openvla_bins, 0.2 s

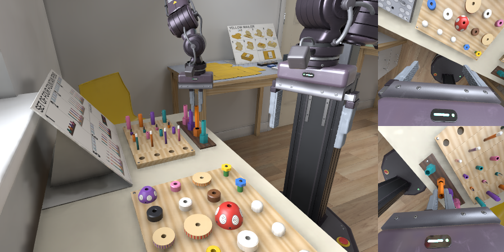R 27 -63 863, 4 91 41, -99 -2 15, 14. L 214 7 462, 4 91 42, -69 -28 67, 110. Camera 1133, -3 -91 -42

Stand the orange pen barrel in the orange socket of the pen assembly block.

128 139 133 128 128 128 0 128 128 128 128 128 128 255
